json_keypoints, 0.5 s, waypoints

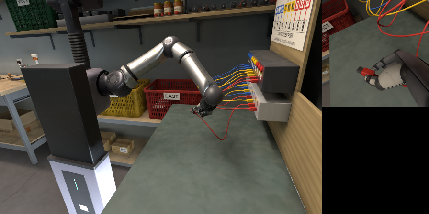R 154 -485 159, 28 79 -54, 71 -55 -44, 3, tips 16 29 104, 13 51 105, 6 38 53, -8 36 47. Base. Camera -621 -619 521, 86 33 -39, 33 -94 -7
{"arm": {"points": [120.7, -580.3, 224.6, 145.6, -478.8, 164.4, 162.2, -491.6, 154.2], "thumb": [15.7, 29.0, 103.8], "index": [13.3, 51.5, 105.2], "middle": [5.6, 38.1, 52.7], "ring": [-8.2, 35.7, 46.7]}, "base": [0.0, 0.0, 0.000]}

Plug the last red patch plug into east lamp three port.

{"arm": {"points": [101.7, -557.6, 298.4, 152.5, -485.6, 216.4, 155.2, -502.4, 205.8], "thumb": [16.3, 39.4, 100.1], "index": [15.0, 40.1, 101.5], "middle": [5.5, 38.1, 52.6], "ring": [-8.2, 35.8, 46.6]}}
